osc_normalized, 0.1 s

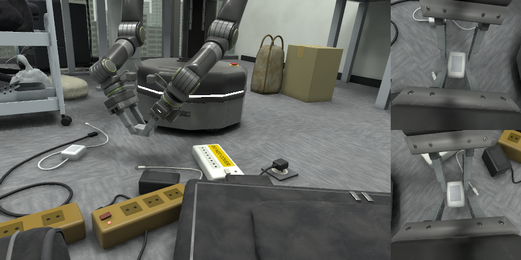R 475 -53 107, 5 57 -82, 100 -9 0, 54. L 480 -10 107, -5 -57 -82, -100 9 0, 39. Camera 1262 321 433, -91 -21 -36, -24 97 5

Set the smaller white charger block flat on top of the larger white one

[0.000, 0.000, 0.000, 0.000, 0.000, 0.000, 0.48, 0.000, 0.000, 0.000, 0.000, 0.000, 0.000, 0.50]
